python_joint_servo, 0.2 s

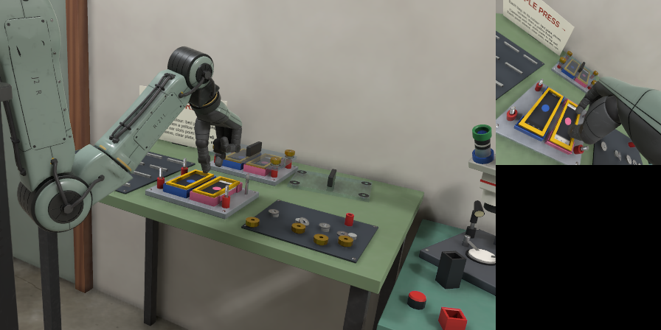R joints 31 1 135 12 -98 -12, 476 -167 94, 2 0 -100, 97 -22 2, 16, tips 19 32 149, 20 80 150, 8 53 89, -13 48 79. Torso joints 601. Camera -491 -542 431, 91 27 -31, 31 -95 8
arm.servo_j([0.539, 0.014, 2.350, 0.202, -1.719, -0.214])
arm.gripper.move(0.016)
arm.move_thumb(0.019, 0.032, 0.149)
arm.move_index(0.020, 0.080, 0.150)
arm.move_middle(0.008, 0.053, 0.089)
arm.move_ring(-0.013, 0.048, 0.079)
torso.move(0.601)

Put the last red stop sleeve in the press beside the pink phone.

arm.servo_j([0.661, 0.082, 2.267, 0.271, -1.721, -0.308])
arm.move_index(0.020, 0.081, 0.150)
arm.move_middle(0.008, 0.052, 0.089)
